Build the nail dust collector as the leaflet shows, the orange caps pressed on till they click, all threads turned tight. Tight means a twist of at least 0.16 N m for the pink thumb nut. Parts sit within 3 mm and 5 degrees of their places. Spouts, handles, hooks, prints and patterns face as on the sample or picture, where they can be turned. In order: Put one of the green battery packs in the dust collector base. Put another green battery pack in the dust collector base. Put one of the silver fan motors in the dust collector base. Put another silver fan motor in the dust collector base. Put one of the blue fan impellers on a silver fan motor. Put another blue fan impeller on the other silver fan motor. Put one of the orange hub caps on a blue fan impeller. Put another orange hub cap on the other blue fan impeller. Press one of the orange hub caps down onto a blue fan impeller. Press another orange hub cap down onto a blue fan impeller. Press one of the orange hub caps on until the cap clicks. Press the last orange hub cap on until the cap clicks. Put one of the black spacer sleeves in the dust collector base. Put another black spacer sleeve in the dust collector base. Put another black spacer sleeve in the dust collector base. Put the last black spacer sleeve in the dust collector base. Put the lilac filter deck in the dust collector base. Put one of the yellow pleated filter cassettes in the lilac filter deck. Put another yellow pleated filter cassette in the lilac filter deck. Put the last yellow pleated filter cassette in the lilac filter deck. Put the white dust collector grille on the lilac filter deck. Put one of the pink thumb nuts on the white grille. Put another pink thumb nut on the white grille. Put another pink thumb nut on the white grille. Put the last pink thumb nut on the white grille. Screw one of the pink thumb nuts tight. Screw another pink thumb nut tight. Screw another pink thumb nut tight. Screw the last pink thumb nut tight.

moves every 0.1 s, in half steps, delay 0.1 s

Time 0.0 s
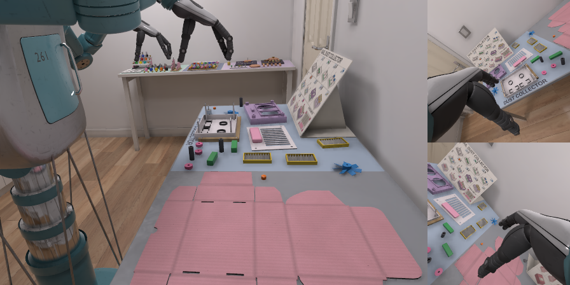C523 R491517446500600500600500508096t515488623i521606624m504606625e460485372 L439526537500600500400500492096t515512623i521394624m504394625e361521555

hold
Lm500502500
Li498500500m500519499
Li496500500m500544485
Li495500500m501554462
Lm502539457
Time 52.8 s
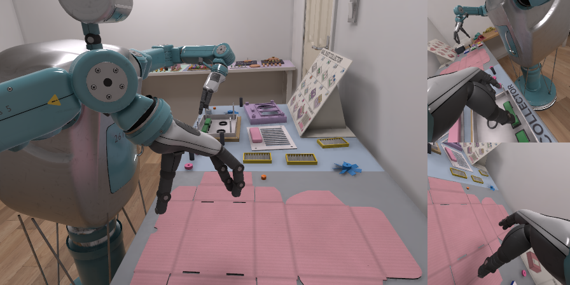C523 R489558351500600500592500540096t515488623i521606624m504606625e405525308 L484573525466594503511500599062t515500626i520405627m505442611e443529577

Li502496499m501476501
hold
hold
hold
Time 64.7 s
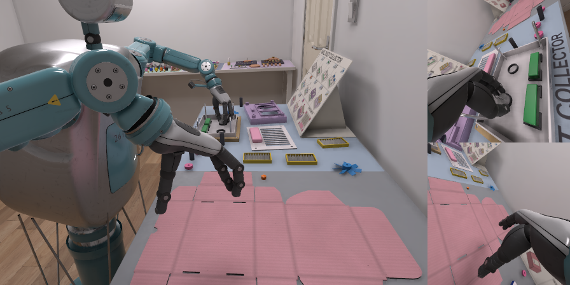C523 R489558351500600500592500540096t515488623i521606624m504606625e405525308 L502593545501600499437501578026t515476624i524435626m506435625e422522578

Lt500504500m500493500
Lt500501500
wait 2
Ri501500500
Ri502500500m501500500
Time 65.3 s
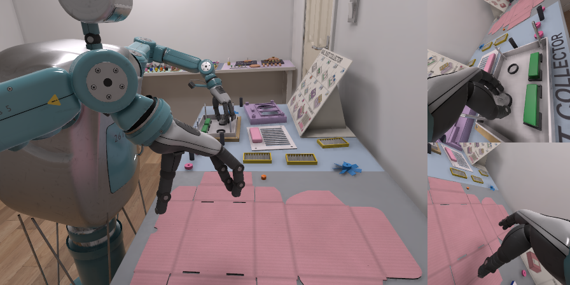C523 R489558351500600500592500540096t515488623i522605624m504606625e405525308 L502593545501600499437501578036t515479624i524427625m506428625e422522578

Ri502500500m502500500
Rm502500500
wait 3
R526508493500508500500t500501500i500497501m500499500 L500478500
R557516484500516500500t500506501i500490501m500493500 L500452500
R585526478500522500500t500511501i500486501m500488500 L502430494
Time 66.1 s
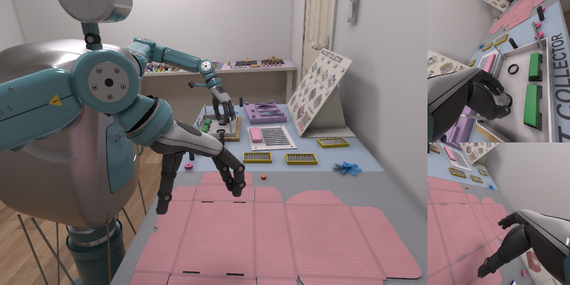C523 R491559350500600500592500538096t515488623i523605625m506606625e406525308 L502591545501600499437501578036t515479624i524427625m506428625e422522578

R599530475500528500500t500515501i501488500m500488500 L505418482
R605532472500530500500t500513500i501490500m500488500 L508424458
R608532471498530499500t500512500i500489500m500488500 L514434438
R608532471498530499500t500513500i500489500m500488500 L517442425
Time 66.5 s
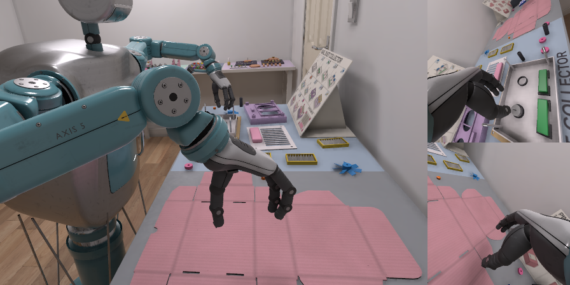C523 R511564345499600501598501520071t515504624i524588626m506592625e424531309 L502576541501600499437501578036t515479624i524427625m506428625e421520578

R608532471498530499500t500511500i500490500m500488500e585524526 L518444424
R608532471498530499500t500503500i500495500m500495500e584520532 L517448425500500500500
R608530471498532499500t500502500i500497500m500495500e589514540 L514454433
R608532471499532497500t500502500i500497500m500498500 L512466448499500502500
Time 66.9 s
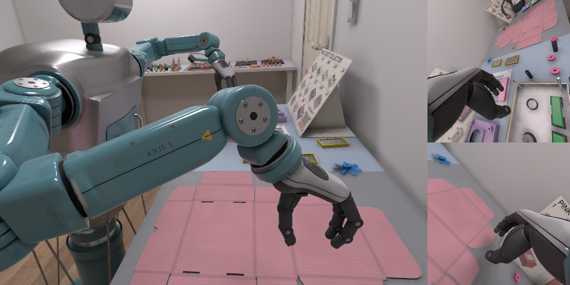C523 R534571339499600501600501499046t515516624i524576626m506578625e443537314 L506564525501600500437501578036t515479624i524427625m506428625e430523579

R609530470498530496500t501515497i499491498m500492498 L508476465
R606530470497528498500t500501500i500500499m500499500 L504488483500500500500
R597530474498528499500t500498500i500503500 L502496494
R570530483498520499500
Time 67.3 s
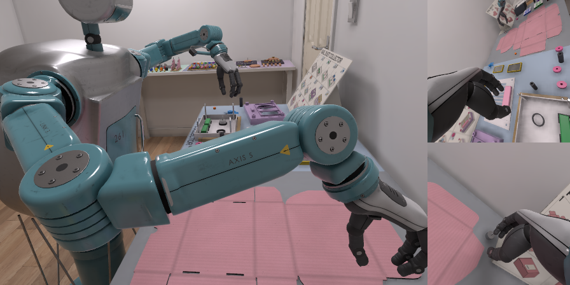C523 R556578333499600501597501477033t516524623i523570624m506572624e462539326 L508558517500600500437500578036t515479624i524427625m506428625e438525578

R540530490497512498500
R516520494
hold
R500500500501500498500
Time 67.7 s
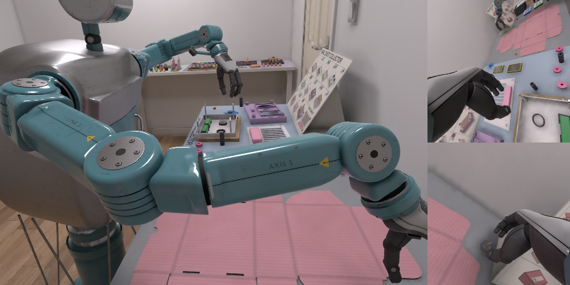C523 R566584330499600500595501467041t515518624i524575625m506575625e471540335 L508558517500600500437500578036t515479624i524427625m506428625e438525578

hold
hold
R502516497
R503532495
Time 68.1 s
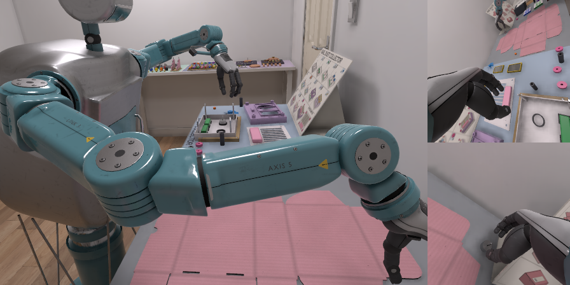C523 R566584330500600500595500467041t515518624i524575625m506575625e470540335 L508558517500600500437500578036t515479624i524427625m506428625e438525578

R504540498
R503536499
R500532500
R500526500t500502500i500498500m500497500
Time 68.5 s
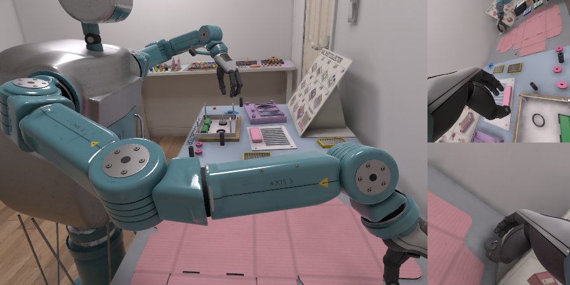C523 R567591330500600500594500467041t515518624i524575625m506575625e471544336 L508558517500600500437500578036t515479624i524427625m506428625e438525578

R500516500t500505500i500496500m500495500
Ri500496500m500495500
R500502500t500504500i500496500m500495500
Rt500503500i500496500m500495500
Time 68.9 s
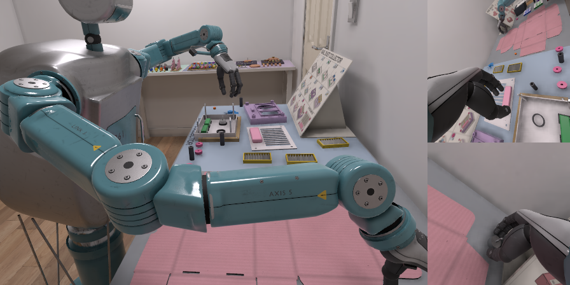C523 R567595330500600500595500467034t515522624i524571625m506570625e471545337 L508558517500600500437500578036t515479624i524427625m506428625e438525578

R500500500t500503500i500496500m500495500
Rt500503500i500496500m500495500
Rt500503500i500496500m500495500
Rt499500500i500496500m500499500
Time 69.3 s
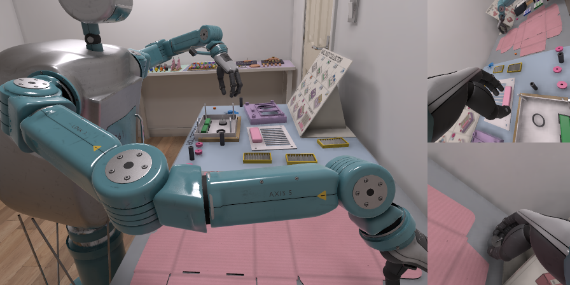C523 R567595330500600500595500467025t516525624i524567625m506565626e471545337 L508558517500600500437500578036t515479624i524427625m506428625e438525578

Rt499499500i500496500
Ri500495500
Rt500504500i500499500m500497499
Rt501511498i499498499m500494498
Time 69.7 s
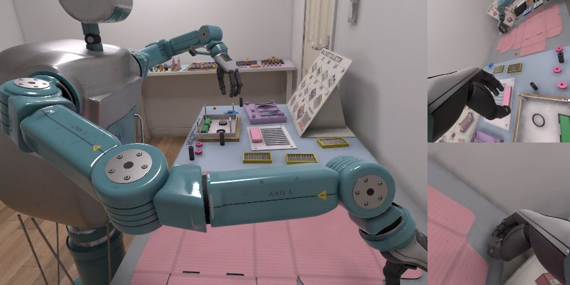C523 R567595330500600500595500467024t515524624i524562626m506564626e471545337 L508558517500600500437500578036t515479624i524427625m506428625e438525578

Rt502515497i499497499m500494498
R500486500t501513497i499496498
R500460500500498500500i499494498m500493498
R493440515500494500500e492472483
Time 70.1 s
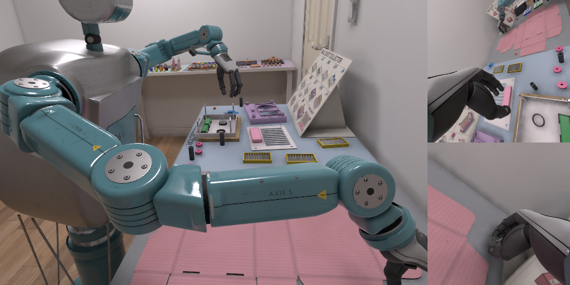C523 R567594330500600500595500467021t515527624i523563625m506563625e471545337 L508558517500600500437500578036t515479624i524427625m506428625e438525578

R478438538500488500500e480474471
R463450562500486500500t501514496i499493498m500492496
R453470582500486500500t501516496m499491496
R448486593502486501500t502517495i499492498
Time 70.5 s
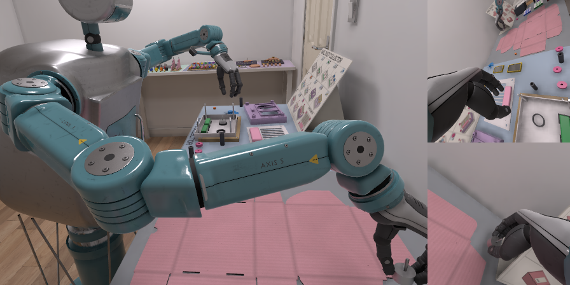C523 R563582337500600500597500474021t515527624i523562625m507562626e467540331 L508558517500600500437500578036t515479624i524427625m506428625e438525578

R446492596502486501500
R443492597501484503500
R443490597501486503500t501517495
R445490598502486501500e498498499
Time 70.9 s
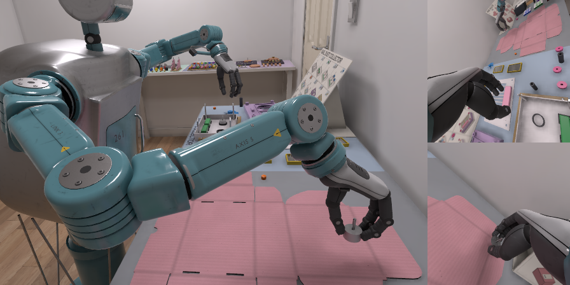C523 R551579356500600500599500484020t516527624i524562625m506562625e462542327 L508558517500600500437500578036t515479624i524427625m506428625e438525578

R446492596502486501500e503496502
R446492596500486500500
R446490596500486500500
R446490596502484501500
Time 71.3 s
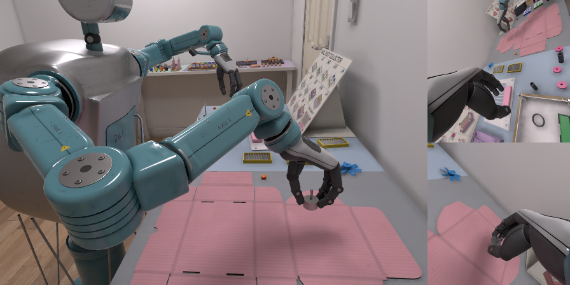C523 R540578377501600500600499494020t516527624i524562625m506562625e463542328 L508558517500600500437500578036t515479624i524427625m506428625e438525578

R446490596501484503500
R446490596501486503500
R446490596500486500500e534496536
R446490596500484500500
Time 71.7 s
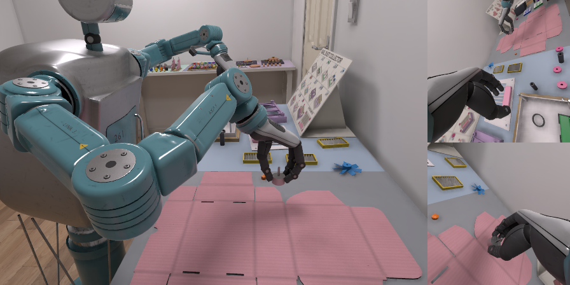C523 R528575397500600500600500505020t516527624i524562625m506562625e468543333 L508558517500600500437500578036t515479624i524427625m506428625e438525578

R446490596500484500500
R447490594502484501500
R446490593502484501500
R444490595499484502500
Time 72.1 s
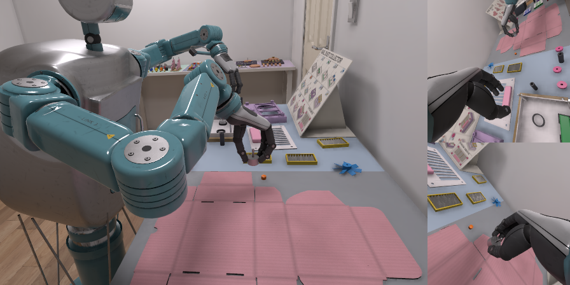C523 R517573417501600500599499517020t516527624i524562625m506562625e476543343 L508558517500600500437500578036t515479624i524427625m506428625e438525578

R446490596499484502500e539490577
R446490596502484501500t500517495
R447488594502484501500
R447490592500484500500e527462581
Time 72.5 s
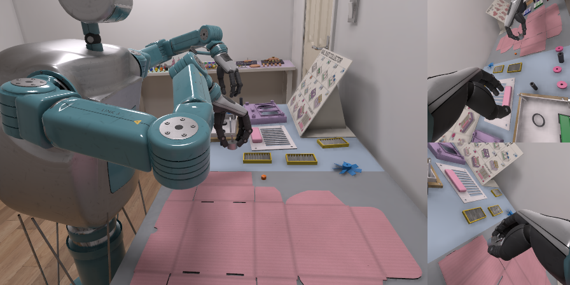C523 R505571438500600500596500528020t516527624i524562625m506562625e484542359 L508558517500600500437500578036t515479624i524427625m506428625e438525578

R448490590500484500500e523434576
R457492575500488500500e515448566
R469494556502492501500e507478552
R481496533502494501500 L500500500
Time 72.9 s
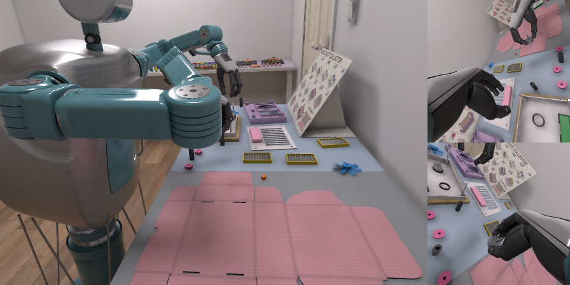C523 R494569456500600499592500538020t515527624i524562625m506562625e489532376 L508558517500600500437500578036t515479624i524427625m506428625e438525578

Rt499511497i499494498m501493497
hold
hold
hold
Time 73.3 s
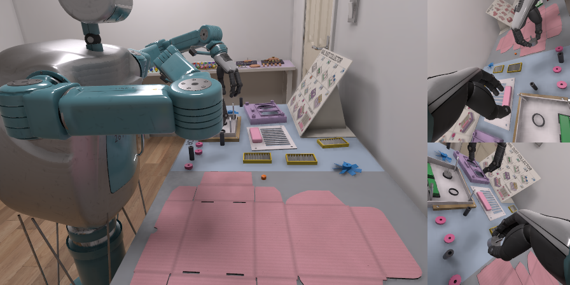C523 R492569460500600500591500540021t515526624i524562625m507562625e489532380 L508558517500600500437500578036t515479624i524427625m506428625e438525578

hold
B500507500
Rt501513498i499495499m499493498 B500518500
B500531500
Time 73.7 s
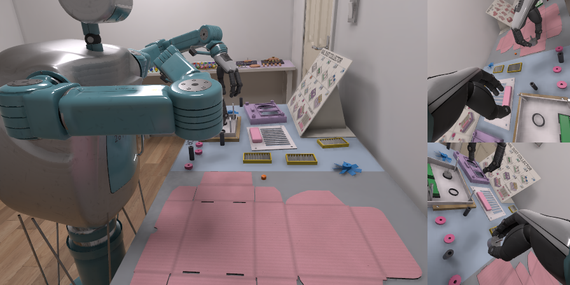C523 R492569461500600500591500540021t514526624i524562625m507562625e489532381 L508558518500600500437500578036t515479624i524427625m506428625e438525579

B500543500
Rt502514496i499494498m499492497 B500552500
Rt502516495i499493497m500491496 B500558500
R501500503t502517495i499492497m500490496 B500561500
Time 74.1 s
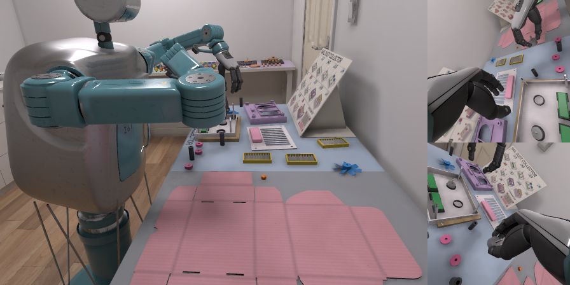C523 R494569478500600500591500541021t514527625i524562625m506563626e491532398 L510558535500600500437500578036t515479624i524427625m506428625e440525596

B500561500
Rt502515496i499494498m499492496 B500559500
Rt502512497i499495499m499493497 B500553500
Rt502513497 B500545500
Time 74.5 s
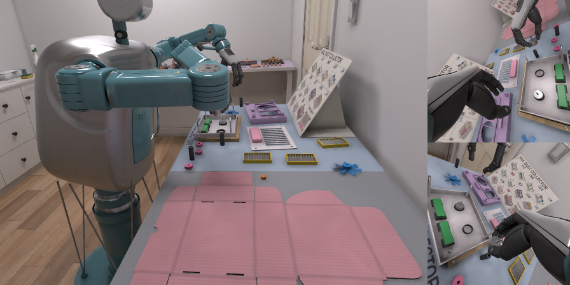C523 R497569506500600500591500541020t515527624i524562625m507562626e494532425 L513558563500600500437500578036t515479624i524427625m506428625e443525623

Rt501515496i499493498m500492497 B500535500
Rt501517495 B500523500
Ri499492497m500491496 B500510500
hold
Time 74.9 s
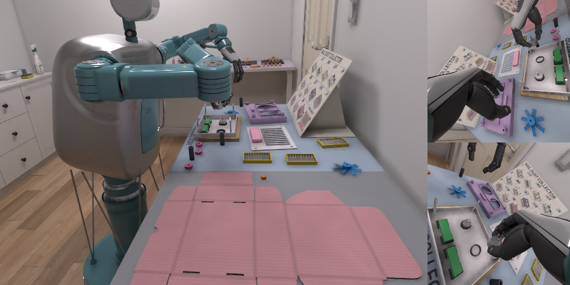C523 R499569523500600500591500540020t516527624i524562625m506562626e496532442 L515558579500600499437501578036t515479624i524427625m506428625e445525640

hold
hold
hold
hold
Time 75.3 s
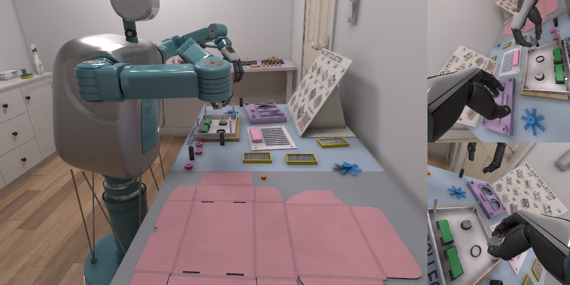C523 R499569522500600500591500540020t516527624i524562625m507562625e496532442 L515558579500600500437500578036t515479624i524427625m506428625e445525640

hold
R500526500
R500556500
R501578498
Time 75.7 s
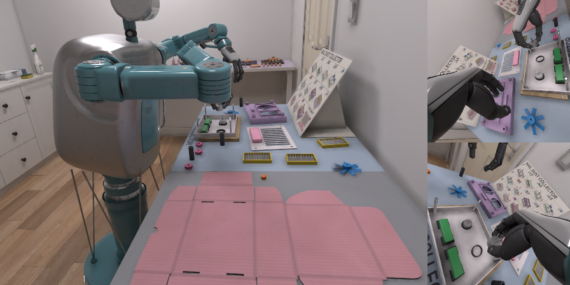C523 R499573522500600500591500540020t516527624i524562625m507562625e496533442 L515558579500600500437500578036t515479624i524427625m506428625e445525640

R499582497t500515496i498494498m499492497
R498570499t500512497i498495499m499493498
R500550500e497522498
R500524500m500493497
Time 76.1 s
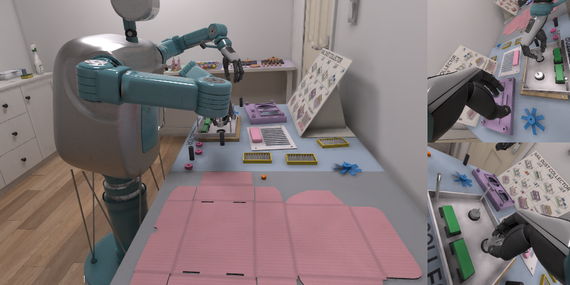C523 R499588522500600500591500541020t516527624i524563625m506562626e495542441 L515558579500600500437500578036t515479624i524427625m506428625e445525640

R500506500
hold
R500500500
hold
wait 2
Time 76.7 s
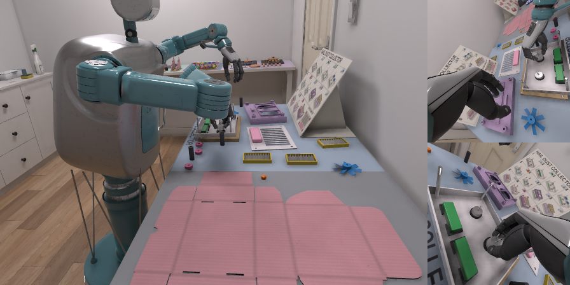C523 R499590522500600500591500541021t516527624i523563625m506562626e495543440 L515558579500600500437500578036t515479624i524427625m506428625e445526640

R500504500
R501508498502500501500
R501510498
R501510498
R500512500
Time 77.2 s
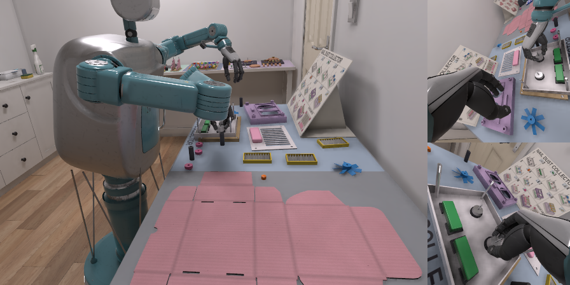C523 R499591522499600501591500541021t516527624i523563625m506562626e494544440 L515558579500600500437500578036t515479624i524427625m506428625e445526640

R498514499
Rt500512497
Rt500514496i499494498
Rt500516496i499493498m500492498
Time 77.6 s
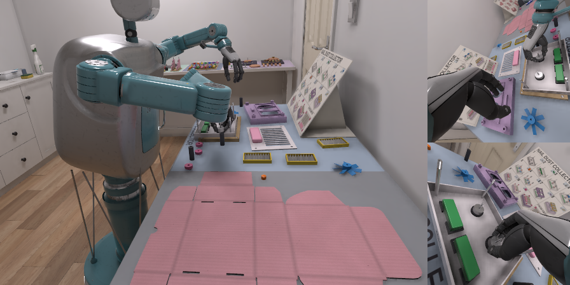C523 R499593522500600501591500541020t516527624i523562625m506562625e494545440 L515558579500600500437500578036t515479624i524427625m506428625e445525640

Rt500518495i499492497m500492497
hold
hold
R498502499i499493498
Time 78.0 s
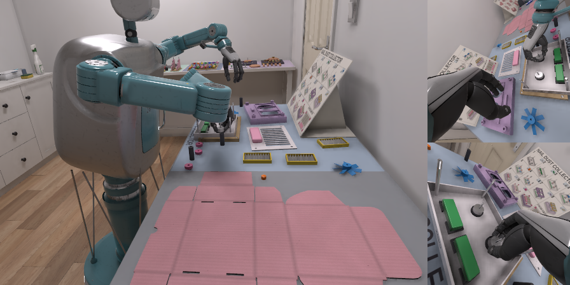C523 R499593522500600501591500540020t515527624i524562625m506562625e494545440 L515558579500600500437500578036t515479624i524427625m506428625e445526640

Rt500509498i499497499m500496499
Rt501500500i500499500m500499500
R500500500t500499500i500501500m500501500
Rt500499500i500501500m500502500
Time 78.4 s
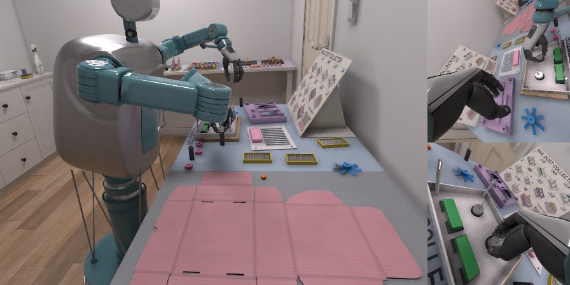C523 R499593522500600501591500540022t516526625i524562625m506562625e494545440 L515558579500600500437500578036t515479624i524427625m506428625e445526640

Rt500498500i500502500m500502500
Rt500498500i500503500m500503500
Rt500495500i500508500m500509500
Rt500497500m500510500
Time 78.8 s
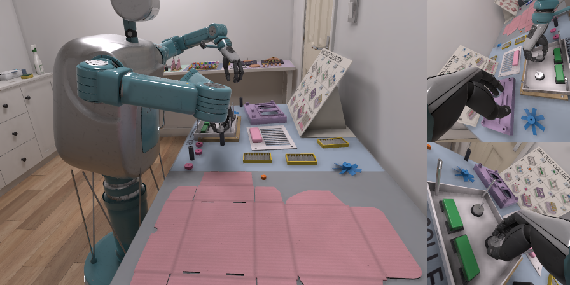C523 R499593522499600501591500541026t516523625i524565625m506564625e494545440 L515558579500600500437500578036t515479624i524427625m506428625e445526640

Rt500499500m500506501
R500494500 L499504502500504500500i500501500
R500470500m500499500 L497522505500516500500
R499442497 L495538508500528500500
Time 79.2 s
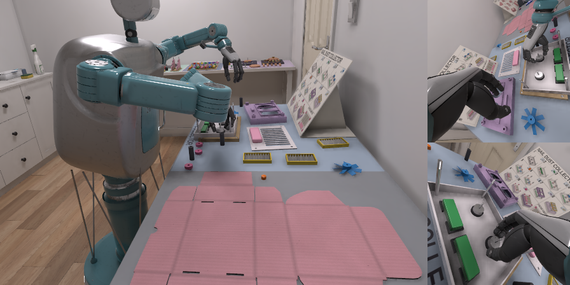C523 R499592522499600501591500540037t516521625i524572625m506573625e494545440 L515558579500600500438500579036t515479624i524427625m506428625e445525640

R500416493e508450495 L494546510500536500500
R503406481e505444484 L494550510500538500500
R510424447e497456448 L494550510500538500500
R516452415e487476412 L494548510500536500500
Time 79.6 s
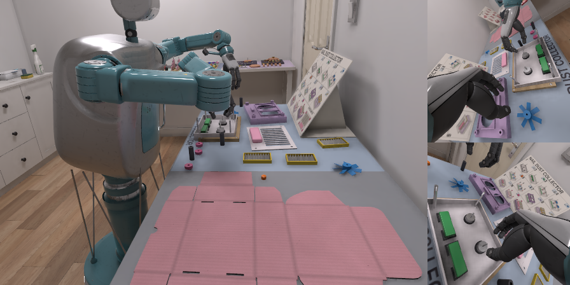C523 R499577520499600501591500541036t516521625i524572625m506572625e495536438 L513567581500600500458501591036t515479624i524428625m506428625e445526640

R520474397e474490391 L494548510500536500500
R521484392e463496387 L494548510503538499500
R519486391e451498386 L494548510503538499500
R518488390e442498390 L493548507500534500500
